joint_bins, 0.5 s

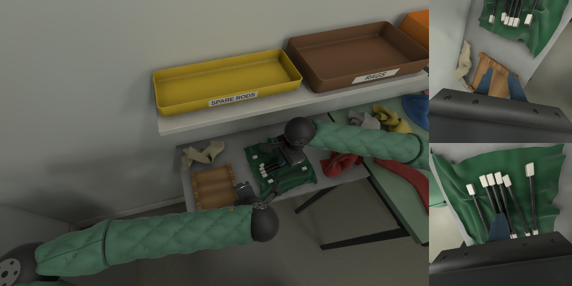R joints 81 39 -78 112 86 -98 -26, 703 -98 38, 0 0 -100, 99 15 0, 0. L joints 95 45 -96 139 53 -87 18, 615 87 74, 62 -5 -79, -78 -21 -59, 34. Torso joints 452. Base. Camera 417 211 748, 52 -9 -85, -21 -98 -3

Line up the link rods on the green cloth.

131 122 128 110 127 127 76 39 128 128 128 128 128 128 128 79 128 128 128 128
